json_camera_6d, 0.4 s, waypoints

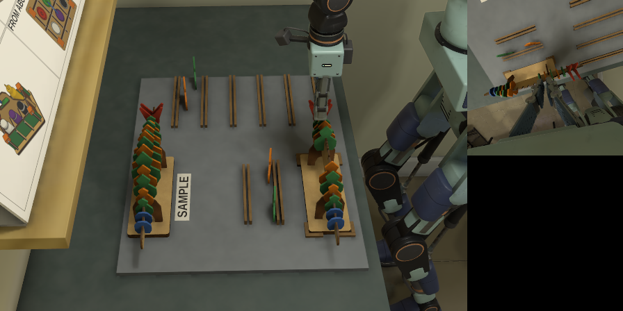R 179 -96 1335, 4 69 72, 3 -73 69, 8. Base. Camera 1097, -1 -69 -72
{"arm": {"position": [0.179, -0.096, 1.335], "rotation": [-0.999, 0.003, 0.049, 0.031, -0.725, 0.688], "gripper": 0.008}, "base": [0.000, 0.000, 0.000]}

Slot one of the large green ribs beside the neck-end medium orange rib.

{"arm": {"position": [0.084, -0.169, 1.413], "rotation": [-0.868, -0.340, 0.363, 0.496, -0.634, 0.593], "gripper": 0.009}, "base": [0.000, 0.000, 0.000]}
